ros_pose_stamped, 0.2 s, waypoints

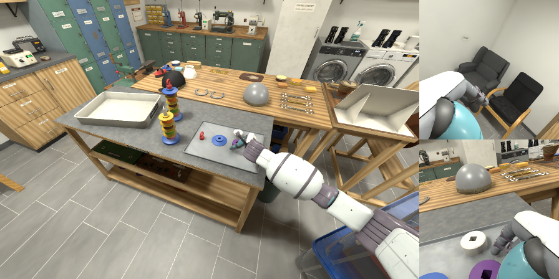R 793 -196 25, 50 42 -76, 66 -75 1, 58, tips 22 4 153, 22 111 154, 9 54 93. L 498 492 619, 70 49 -52, 57 -82 0, 119, tips 21 14 152, 30 -130 154, 6 -130 154. Base. Head -2 45. Camera 160 -3 687, 71 -3 -70, -4 -100 0
right_pose: {position: {x: 0.7929, y: -0.1960, z: 0.0254}, orientation: {x: -0.877, y: -0.332, z: -0.328, w: 0.117}}
right_gripper: {position: 0.0582}
right_thumb: {thumb_x: 0.0215, thumb_y: 0.0044, thumb_z: 0.1533}
right_index: {index_x: 0.0216, index_y: 0.1114, index_z: 0.1544}
right_middle: {middle_x: 0.0088, middle_y: 0.0544, middle_z: 0.0929}
left_pose: {position: {x: 0.4983, y: 0.4921, z: 0.6191}, orientation: {x: -0.831, y: -0.262, z: -0.467, w: 0.149}}
left_gripper: {position: 0.1190}
left_thumb: {thumb_x: 0.0214, thumb_y: 0.0135, thumb_z: 0.1519}
left_index: {index_x: 0.0299, index_y: -0.1296, index_z: 0.1536}
left_middle: {middle_x: 0.0058, middle_y: -0.1301, middle_z: 0.1545}
base: {forward: 0.0000, left: 0.0000, turn_left: 0.000}
head: {pan: -0.038, tilt: 0.779}

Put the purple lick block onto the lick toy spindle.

right_pose: {position: {x: 0.7929, y: -0.1957, z: 0.0255}, orientation: {x: -0.877, y: -0.332, z: -0.328, w: 0.117}}
right_gripper: {position: 0.0573}
right_thumb: {thumb_x: 0.0215, thumb_y: 0.0055, thumb_z: 0.1533}
right_index: {index_x: 0.0215, index_y: 0.1099, index_z: 0.1544}
right_middle: {middle_x: 0.0088, middle_y: 0.0545, middle_z: 0.0930}
left_pose: {position: {x: 0.4979, y: 0.4920, z: 0.6194}, orientation: {x: -0.831, y: -0.263, z: -0.467, w: 0.150}}
